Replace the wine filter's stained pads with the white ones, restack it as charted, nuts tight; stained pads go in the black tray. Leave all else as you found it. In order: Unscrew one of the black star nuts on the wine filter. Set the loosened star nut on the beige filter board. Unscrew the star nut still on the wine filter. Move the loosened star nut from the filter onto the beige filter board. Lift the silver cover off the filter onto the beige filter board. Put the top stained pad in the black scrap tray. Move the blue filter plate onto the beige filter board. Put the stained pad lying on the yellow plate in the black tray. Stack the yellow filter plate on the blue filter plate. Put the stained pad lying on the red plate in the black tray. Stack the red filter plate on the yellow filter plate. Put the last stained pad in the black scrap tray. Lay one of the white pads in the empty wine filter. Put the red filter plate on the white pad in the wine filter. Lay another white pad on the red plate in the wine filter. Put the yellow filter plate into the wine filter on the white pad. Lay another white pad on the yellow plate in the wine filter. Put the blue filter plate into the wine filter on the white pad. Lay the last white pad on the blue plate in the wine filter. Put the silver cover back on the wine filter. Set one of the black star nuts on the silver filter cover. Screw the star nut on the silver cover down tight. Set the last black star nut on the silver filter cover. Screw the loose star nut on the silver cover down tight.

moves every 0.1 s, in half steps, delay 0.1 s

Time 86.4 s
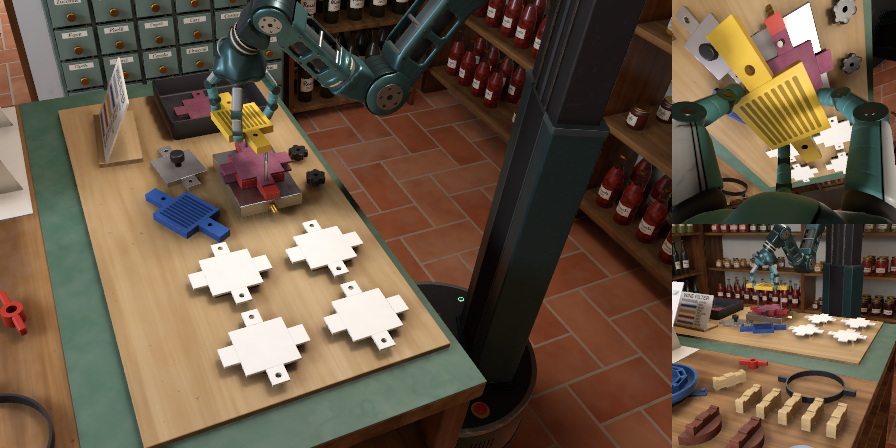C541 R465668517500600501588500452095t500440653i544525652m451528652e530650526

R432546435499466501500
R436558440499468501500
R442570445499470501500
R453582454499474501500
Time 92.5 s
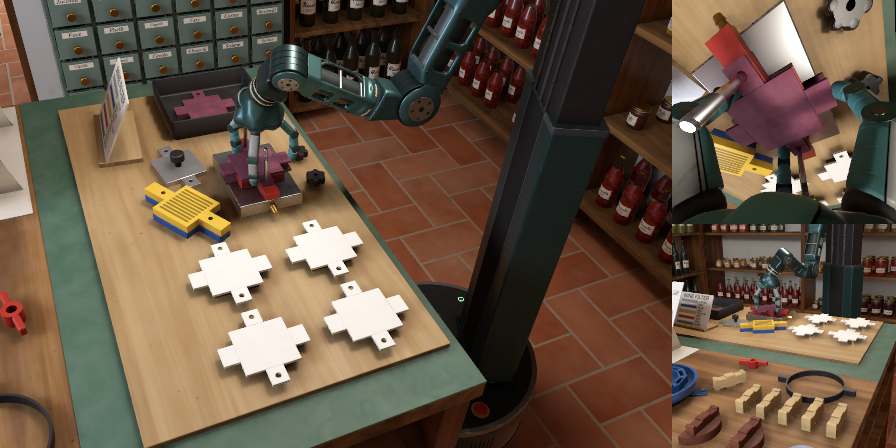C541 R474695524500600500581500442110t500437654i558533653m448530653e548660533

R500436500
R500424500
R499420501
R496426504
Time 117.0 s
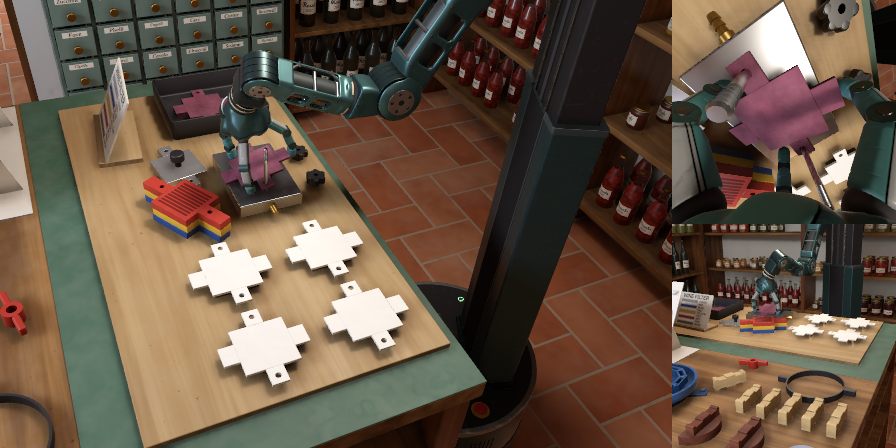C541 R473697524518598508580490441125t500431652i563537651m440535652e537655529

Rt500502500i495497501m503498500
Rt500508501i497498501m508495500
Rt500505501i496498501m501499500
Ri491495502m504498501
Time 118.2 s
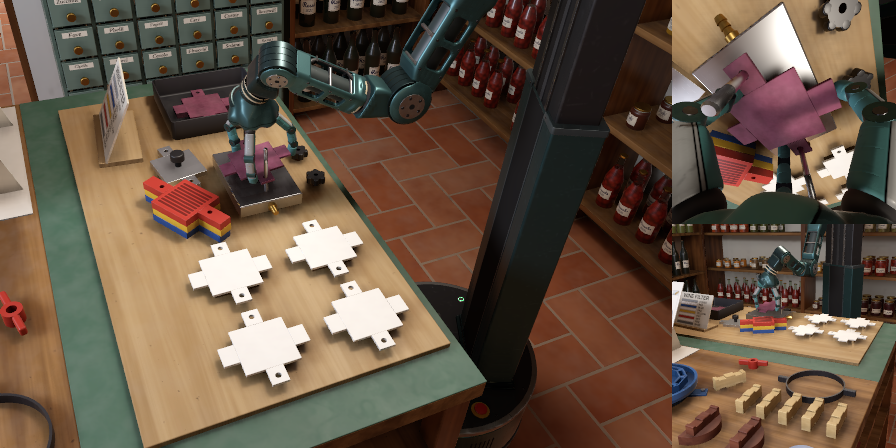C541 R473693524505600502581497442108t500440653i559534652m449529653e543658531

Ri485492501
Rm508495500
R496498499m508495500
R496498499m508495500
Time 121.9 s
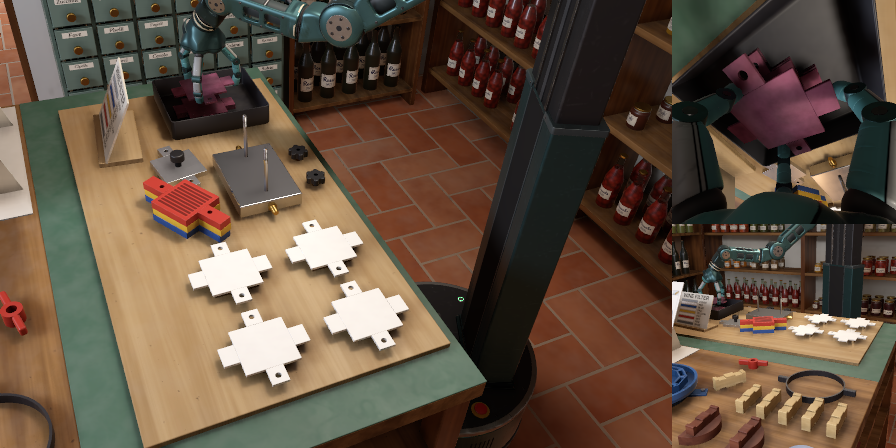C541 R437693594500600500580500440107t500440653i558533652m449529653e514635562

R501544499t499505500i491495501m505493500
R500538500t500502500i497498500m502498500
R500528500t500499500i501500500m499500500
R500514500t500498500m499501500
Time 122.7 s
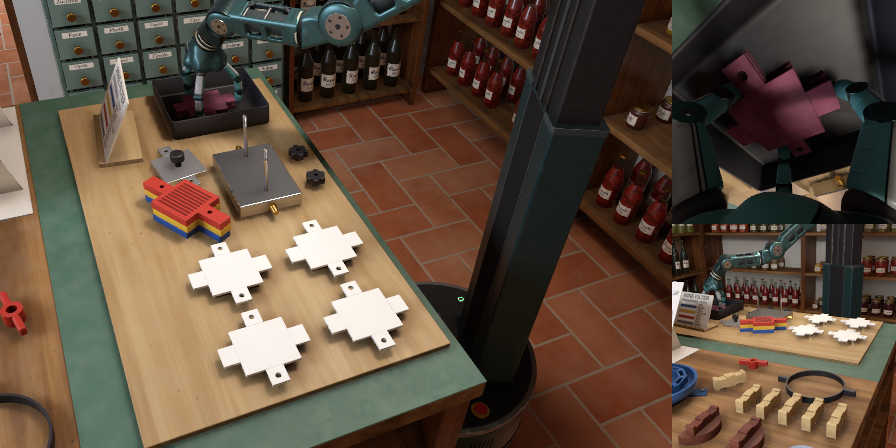C541 R437704593500600500580500440113t500437653i560535652m447531653e513634563

Ri502501500
R500494500t500498499i499500500m497502499
R500476500t500494499i503502500m494503499
R500452500i502501500
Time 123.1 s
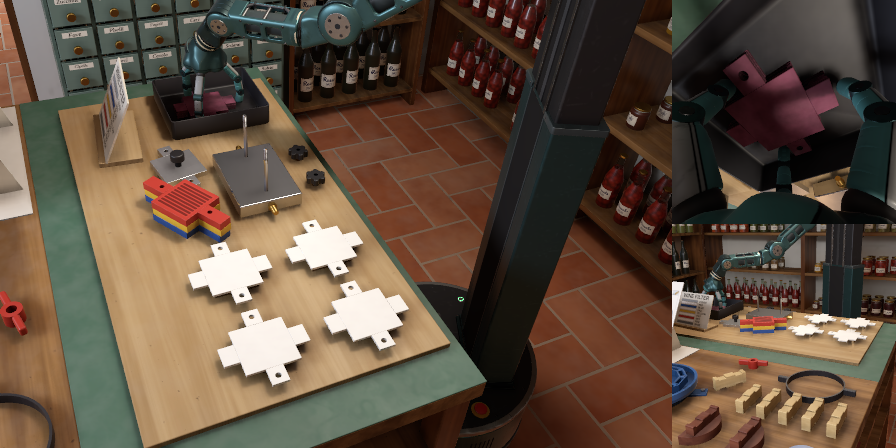C541 R437703593500600500580500440125t500431653i564537652m440535653e513634563

R500428500500504500500
R500414500500506500500
R500408500500508500500
R500406500500510497500
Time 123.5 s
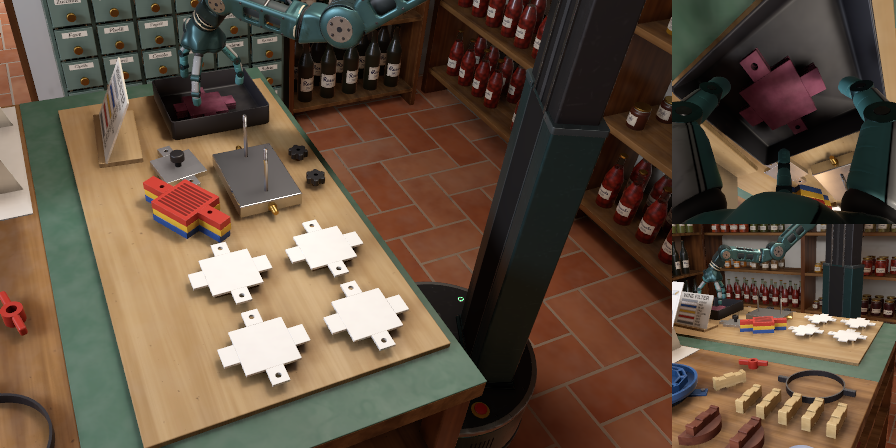C541 R437689593499600500578501438134t500425652i566538652m435538653e514635562

R500408500500512497500
R499412499500512500500
R499428499500510500500
R500450500499508499500
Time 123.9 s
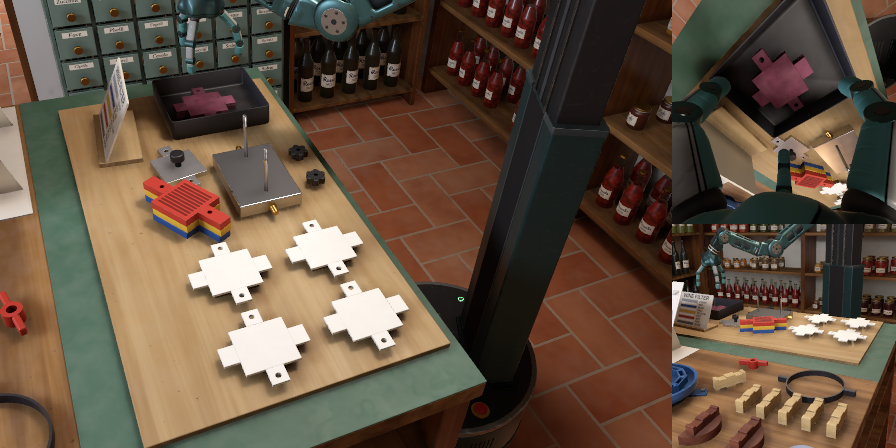C541 R437670593499600500573501432134t500425652i566538652m435538653e511631562

R500474500
hold
R500500500
hold
hold
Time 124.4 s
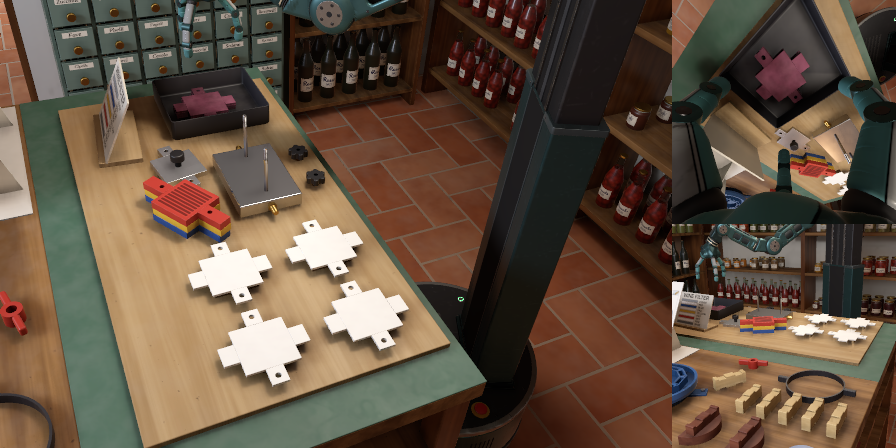C541 R437663593500600500570500429134t500425652i566538652m435538653e509628563

B499500506
B498500516
B497500529
R500500497 B496500540
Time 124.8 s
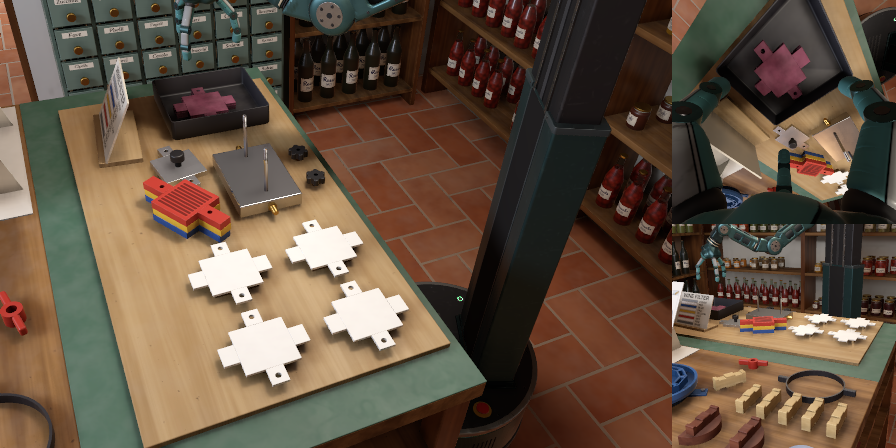C541 R436663589500600500573500431134t500425652i566538652m435538653e509628561

R500500494 B495500550
B495500559
R500498497 B494500567
B493499572
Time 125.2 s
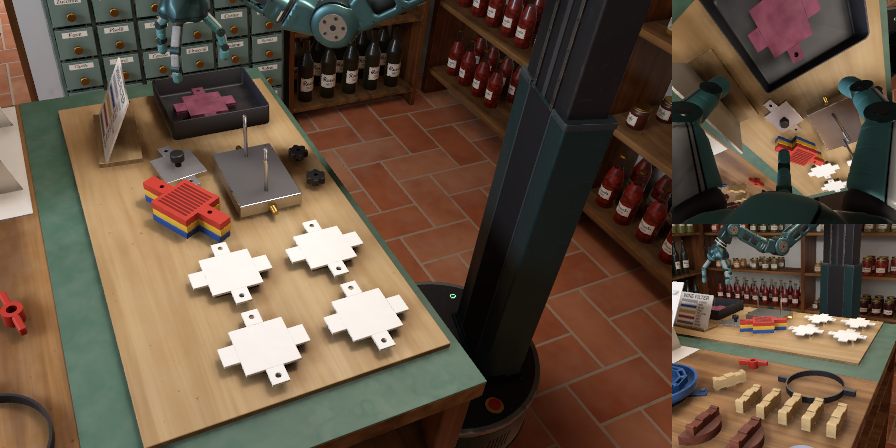C541 R433663563500600500582500443134t500425652i566538652m435538653e509628548

B492499576
R501500499 B492499578
B492499578
B492499577
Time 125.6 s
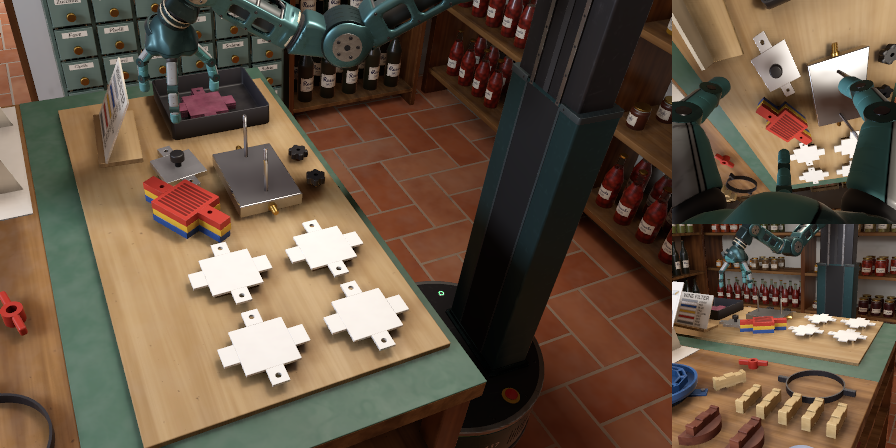C541 R436663525500600500593500464134t500425652i566538652m435538653e513628529

B492499575
B493499570
B494500563
B495500555
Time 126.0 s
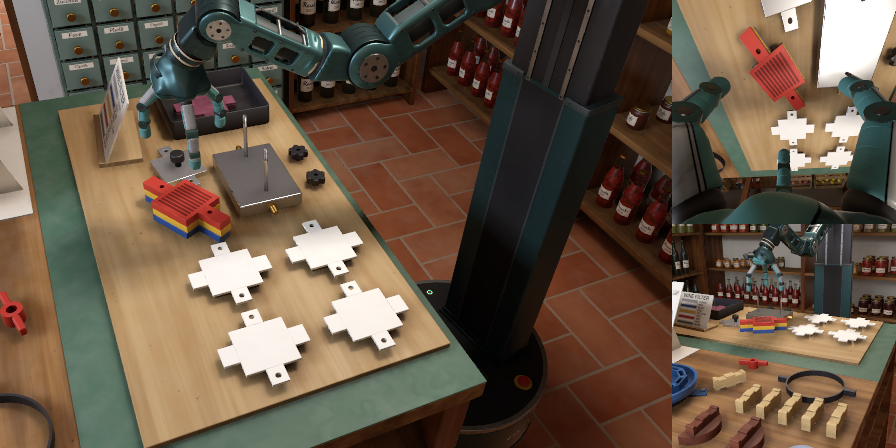C541 R447663490500600500599500485134t500425652i566538652m435538653e521628511

R499500501 B495500547
R499500504 B496500537
B498500525
B499500513
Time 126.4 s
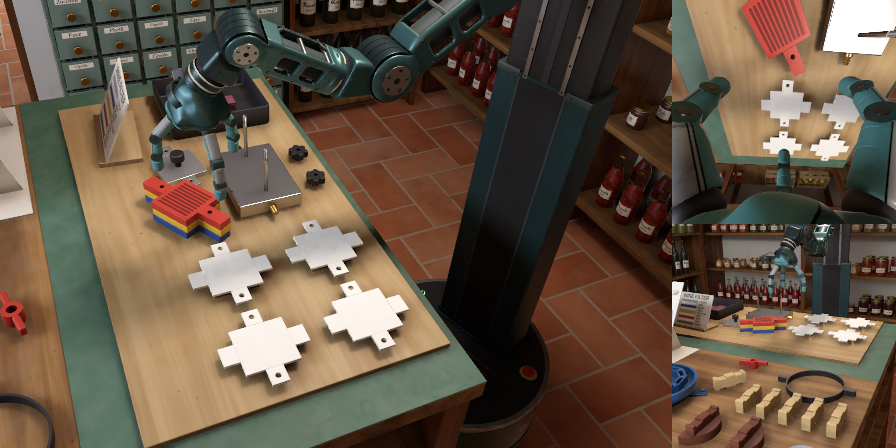C541 R456663472500600500600500498134t500425652i566538652m435538652e528628501

R497500503 B504500503
B515500499
B525500499
B527500500
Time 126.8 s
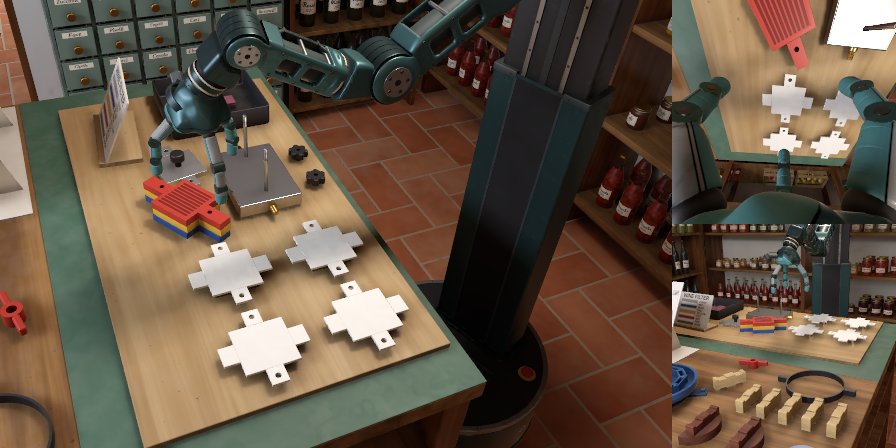C541 R455662469500600499600500499134t500425652i566538652m435538653e528628498

B517500500
hold
hold
R511488512
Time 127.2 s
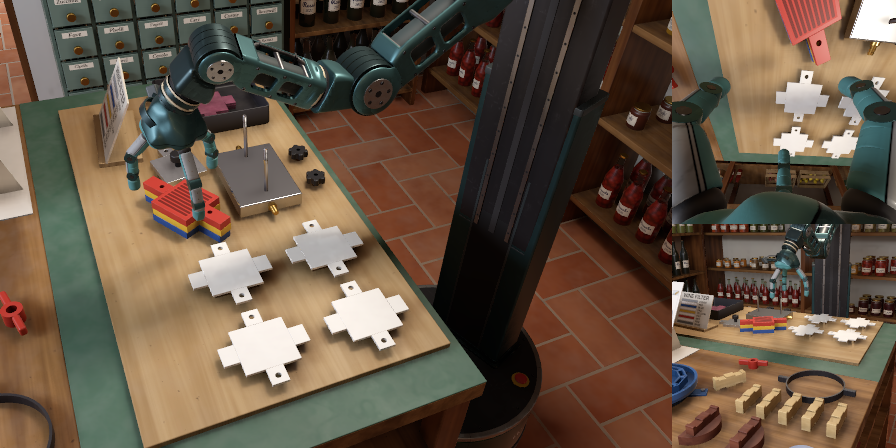C541 R449664462501600500600499499134t500425652i566538652m435538652e522628492

hold
hold
hold
hold
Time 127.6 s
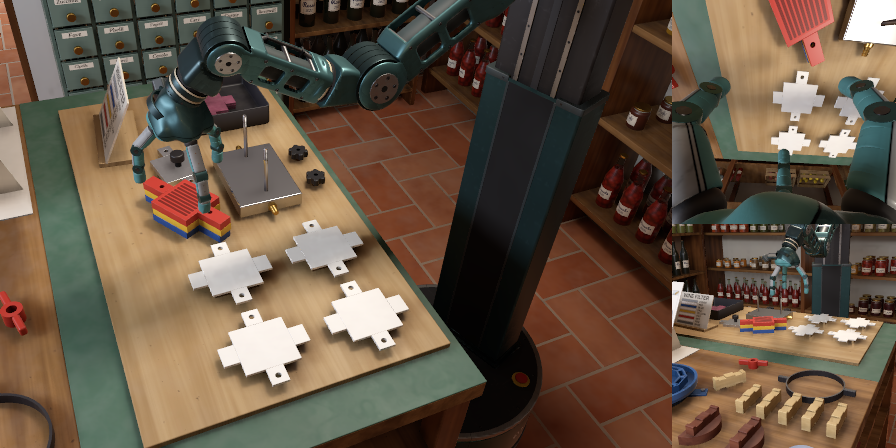C541 R450663464500600500600500499134t500425652i566538652m435538652e522628493

hold
hold
R511500526500508500500
R516506548500514500500
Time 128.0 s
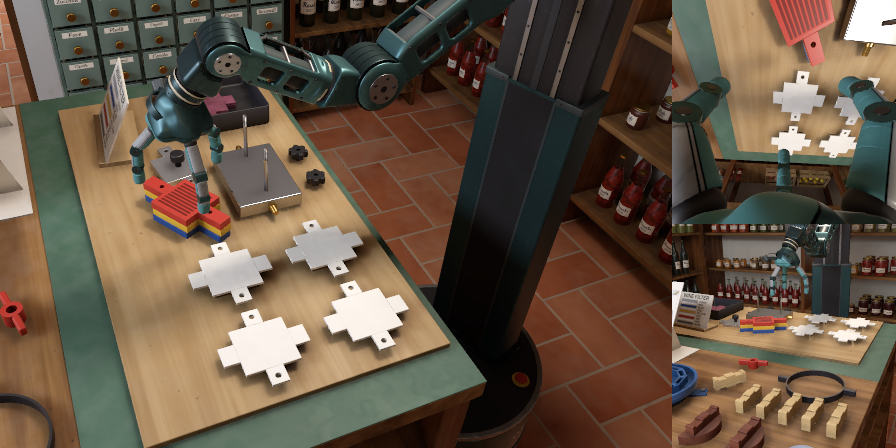C541 R450662464500600500600500499134t500425652i566538652m435538652e522628492

R524510571500520500500
R530508588500526500500
R534508595500528500500
R535508597501528499500
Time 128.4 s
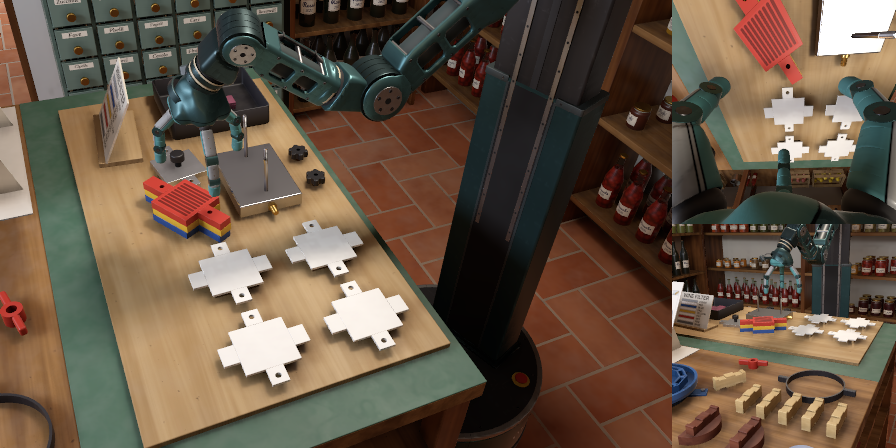C541 R456664481499600499598500482134t500425652i566538652m435538652e526637499

R535510594501526499500
R532512591501526499500
R531512592501528499500
R532512594501528499500
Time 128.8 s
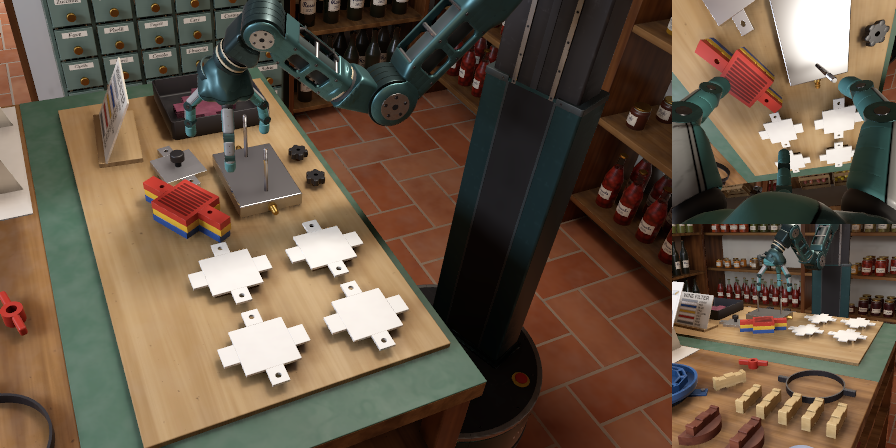C541 R463666501499600500593500462134t500425652i566538652m435538652e532645509

R534512593501526499500
R532514588500526500500
R524516568500520500500
R516516546501514499500
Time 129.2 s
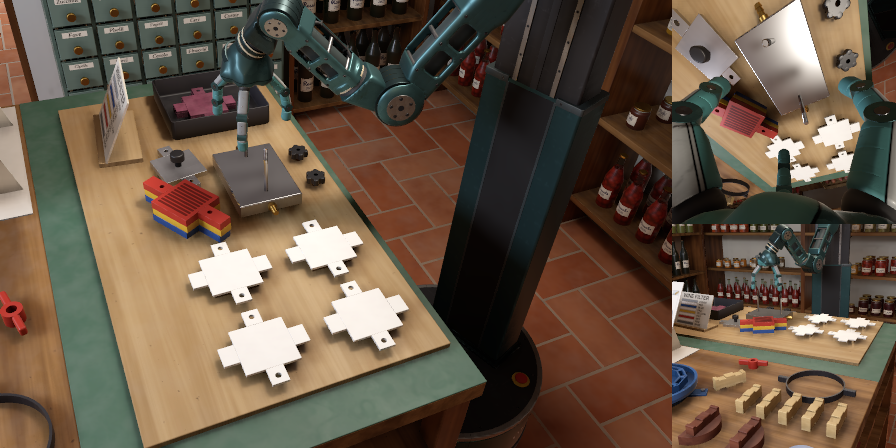C541 R470669520499600499583500445134t500425652i566538652m435538652e537650518

R507510521
hold
R500500500
hold
hold
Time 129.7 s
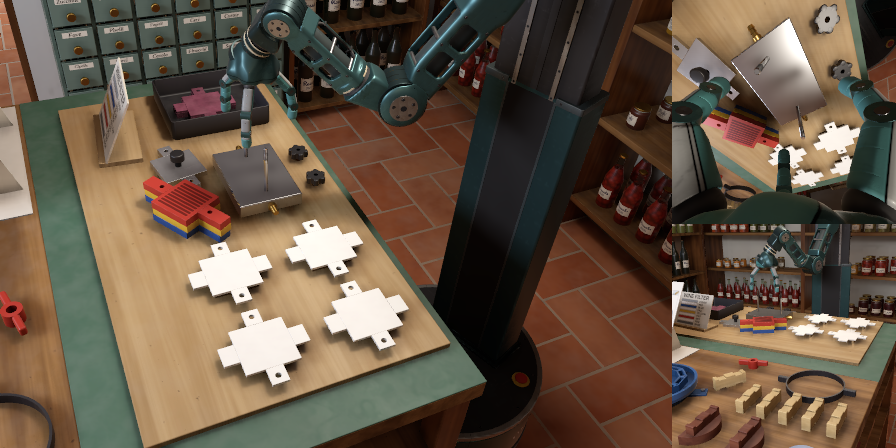C541 R472671525500600500581500441134t500425652i566538652m435538652e539652520

hold
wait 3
R512484483
R526472466
R542476446500496500500
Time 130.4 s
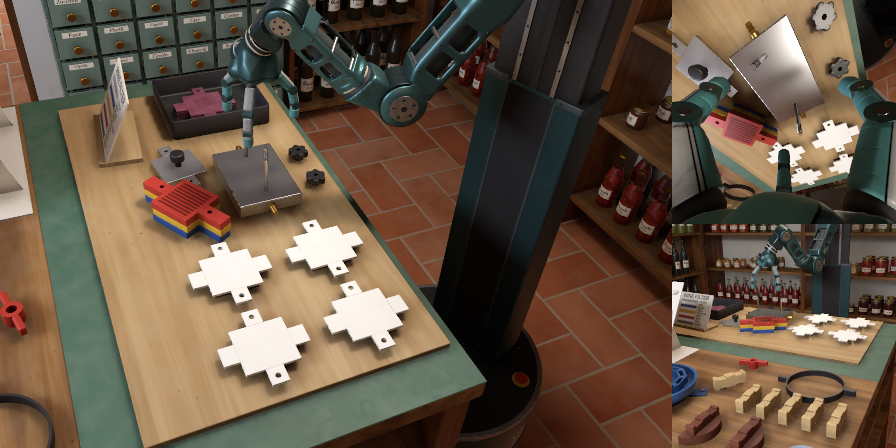C541 R473669522500600500581500441134t500425652i566538652m435538652e539652520

R555492427500492500500
R562504420500484500500
R562514420501480499500
R561522422500482497500
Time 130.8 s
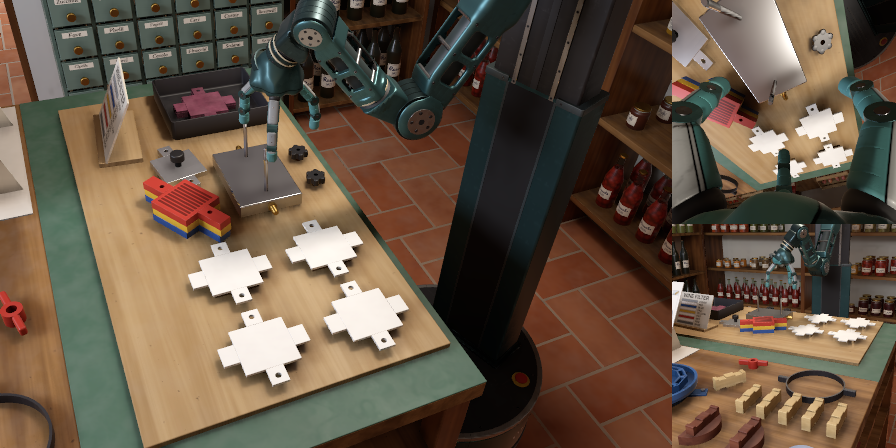C541 R485668507499600500586501449134t500425652i566538652m435538652e545655514

R559526423499490499500
R558532425
R556538426499502499500
R554548429499506499500
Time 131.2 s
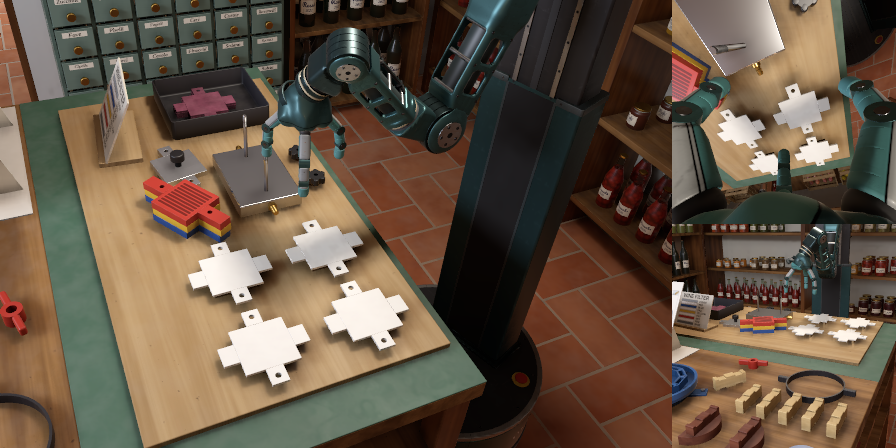C541 R498674491499600500589501454134t500425652i566538652m435538652e556658509

R551556434500512500500
R543566444500518500500
R535572455499520499500
R522564471499514499500
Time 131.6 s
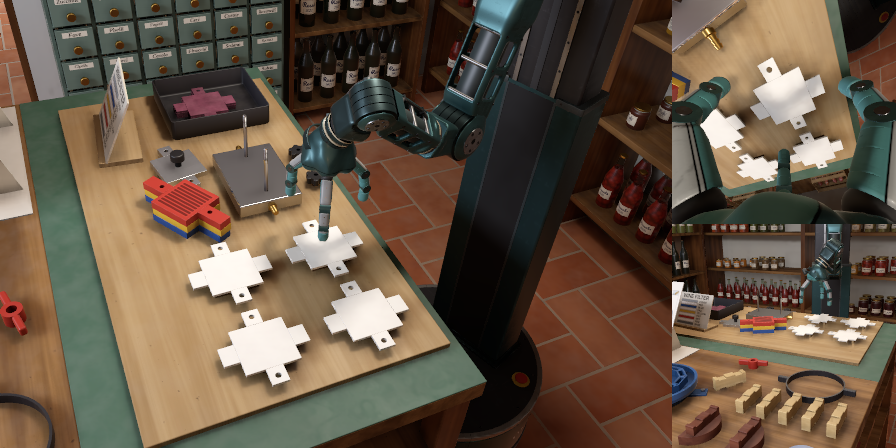C541 R508687477499600501584501445134t500425652i566538652m435538652e565661507

R510550485
R503528497
hold
R500500500
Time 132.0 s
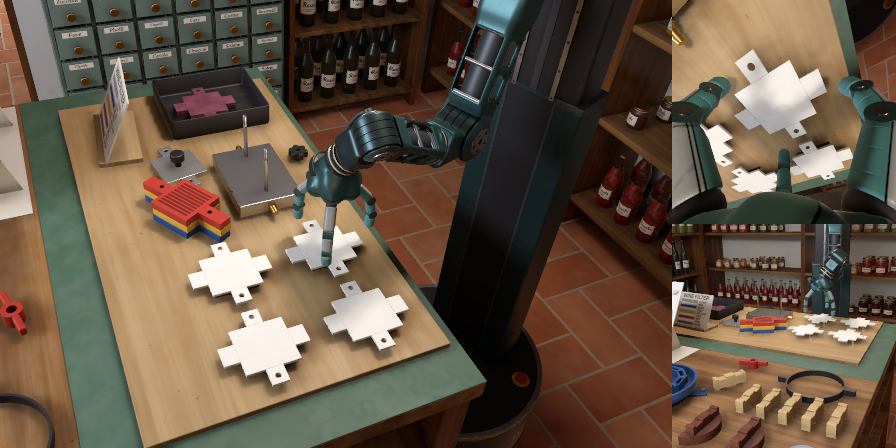C541 R510696474500600500581500441134t500425652i566538652m435538652e568662508

hold
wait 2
R499498499
hold
hold
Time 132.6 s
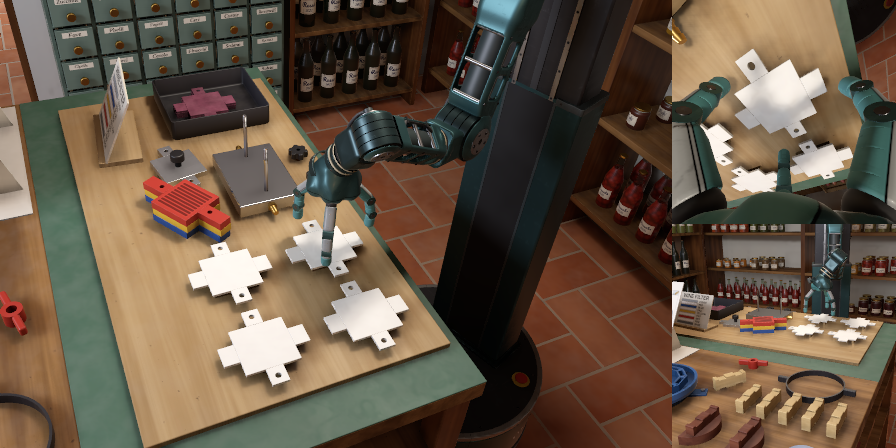C541 R510696474500600500581500442134t500425652i566538652m435538652e568662508

hold
R499520501
R499538501
R500542503
R500534500t500505500i497498500m502499500
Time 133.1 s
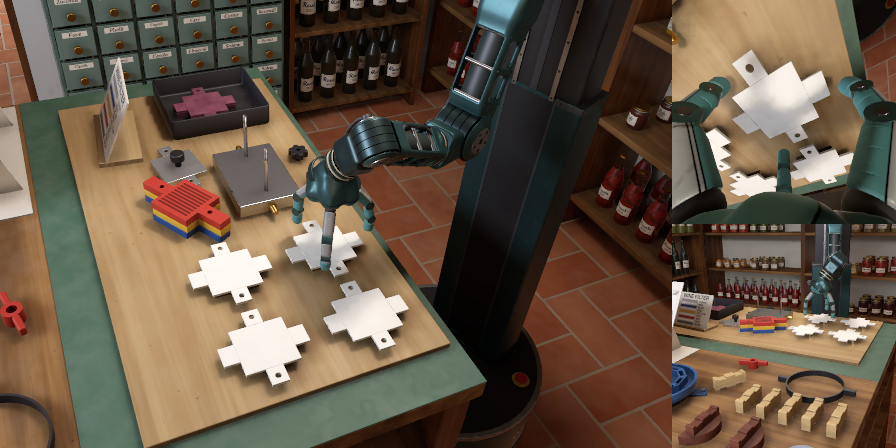C541 R510700474500600500581500442134t500425652i566538652m435538652e569662509

R500524500t500511500i492495500m507496500
R500512500t500513500i489494500m510494500
R500504500i489494500m510494500
Ri489494500m510494500
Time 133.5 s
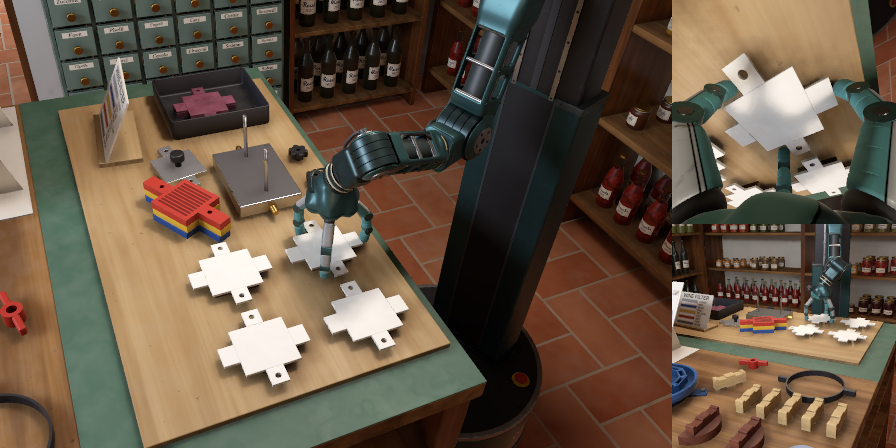C541 R510705474500600500581500442118t500435652i559534652m441534652e570662510

Rt500494501i496498501m502499501
Rt500498501i491495501m506496501
Rt500504501i486492501m511494501
Rt500507501i485491501m514492501
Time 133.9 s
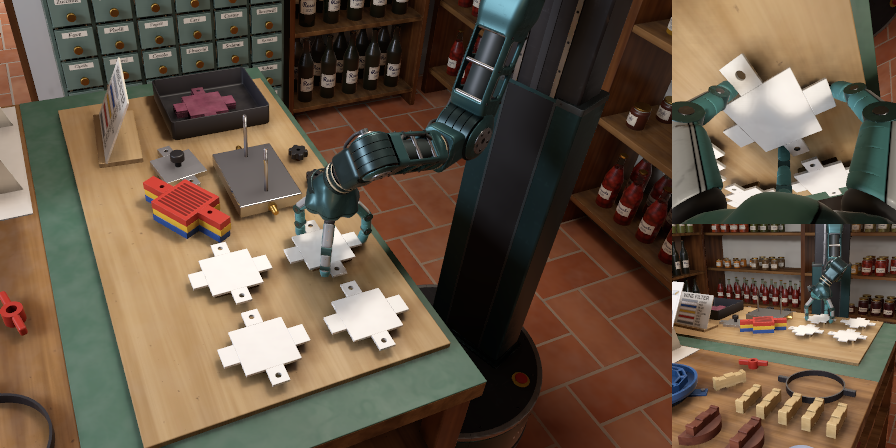C541 R510705474500600500581500442115t500433653i557533652m444532653e570662510

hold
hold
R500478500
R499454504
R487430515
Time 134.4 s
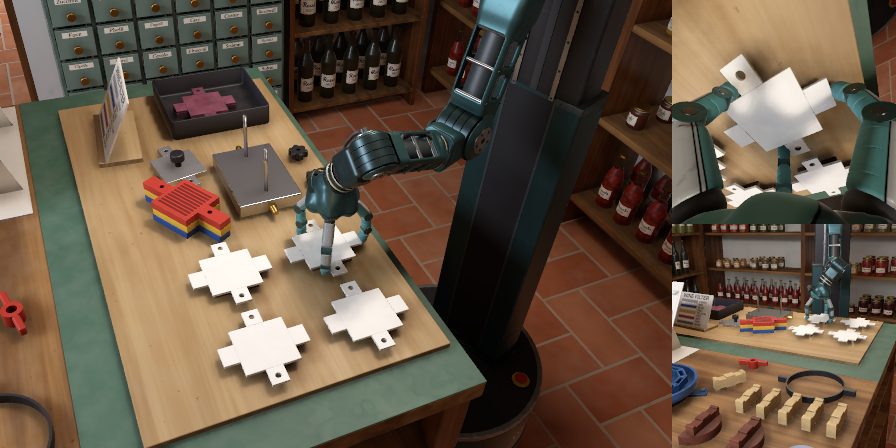C541 R510704474500600500581500442111t500436654i557533652m447531653e569662510

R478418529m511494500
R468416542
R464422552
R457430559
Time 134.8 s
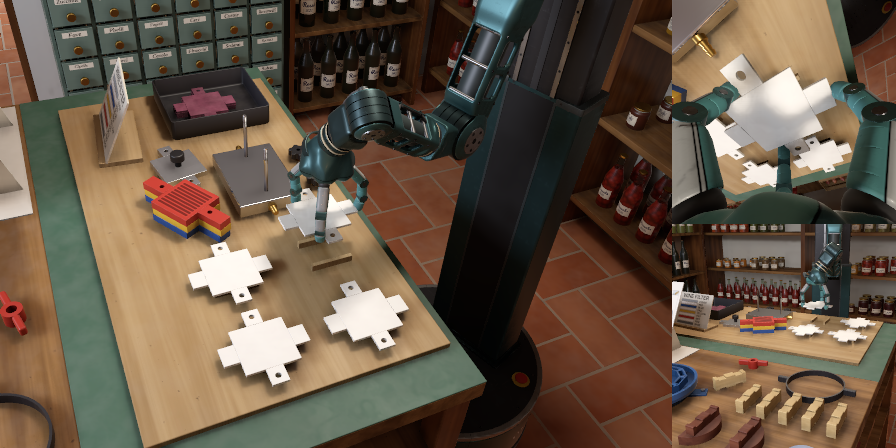C541 R506687480500600500581500442111t500436654i557533652m447531653e564661508

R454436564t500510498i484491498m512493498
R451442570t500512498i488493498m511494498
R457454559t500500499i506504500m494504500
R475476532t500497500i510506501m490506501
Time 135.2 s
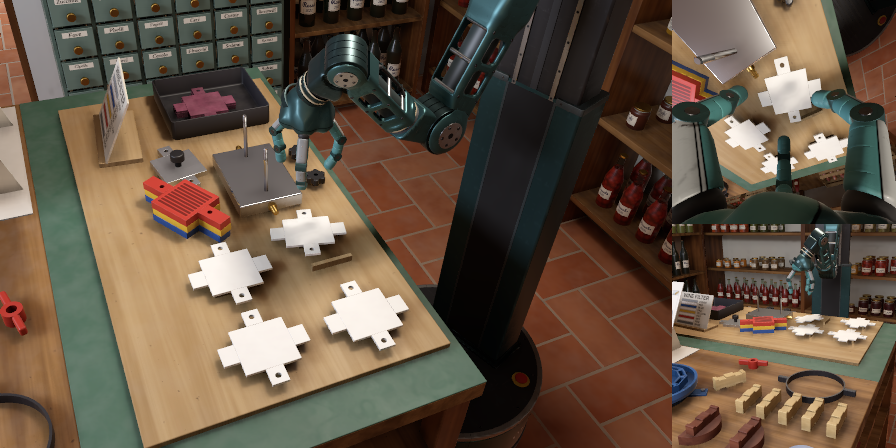C541 R496673494500600500581500442076t500447653i537521652m463522652e554658508

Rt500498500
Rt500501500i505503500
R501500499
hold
